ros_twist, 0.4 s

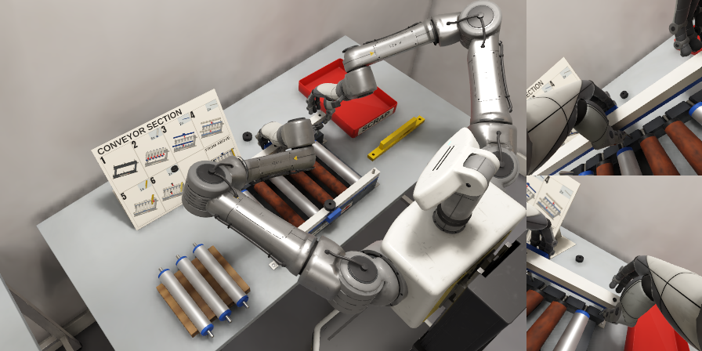R 627 -169 167, 2 13 -99, 100 0 2, 41, tips 14 22 134, 25 79 135, 6 79 135, -11 80 131. L 630 15 136, 7 0 -100, -100 -3 -7, 34, tips 15 -26 134, 25 -76 135, 7 -76 135, -11 -77 131. Base. Camera -102 595 1303, 47 -34 -82, -62 -79 -3

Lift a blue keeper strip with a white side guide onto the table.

right_twist: {linear: {x: -0.140, y: -0.114, z: 0.093}, angular: {x: -0.12, y: 0.05, z: -1.37}}
right_gripper: {position: 0.041}
right_thumb: {thumb_x: 0.000, thumb_y: 0.000, thumb_z: 0.000}
right_index: {index_x: 0.000, index_y: 0.000, index_z: 0.000}
right_middle: {middle_x: 0.000, middle_y: 0.000, middle_z: 0.000}
right_ring: {ring_x: 0.000, ring_y: 0.000, ring_z: 0.000}
left_twist: {linear: {x: 0.084, y: -0.074, z: 0.002}, angular: {x: 0.00, y: 0.00, z: 0.22}}
left_gripper: {position: 0.019}
left_thumb: {thumb_x: 0.000, thumb_y: 0.000, thumb_z: 0.000}
left_index: {index_x: 0.000, index_y: 0.000, index_z: 0.000}
left_middle: {middle_x: 0.000, middle_y: 0.000, middle_z: 0.000}
left_ring: {ring_x: 0.000, ring_y: 0.000, ring_z: 0.000}
cmd_vel: {linear: {x: 0.000, y: 0.000}, angular: {z: 0.000}}
